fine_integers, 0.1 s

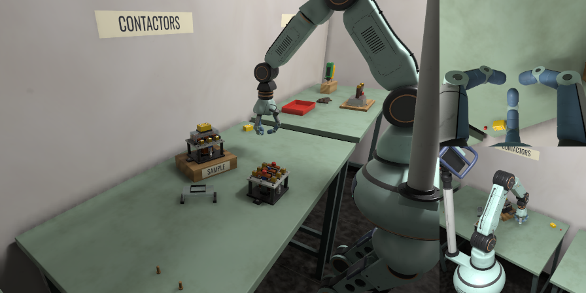R 444 -8 91, 0 0 -100, 91 41 0, 22, tips 0 -19 133, 16 9 132, -17 10 133. Base. Camera -38 963 512, 54 -74 -41, -81 -58 -3
44382,-842,9109,-17081,-26354,33,2164,0,-1918,13286,1569,902,13243,-1656,967,13264,0,0,0

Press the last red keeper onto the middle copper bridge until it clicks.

47845,-5977,8409,-19255,-24914,-6,2157,0,-1848,13296,1552,915,13258,-1662,979,13258,3,0,0
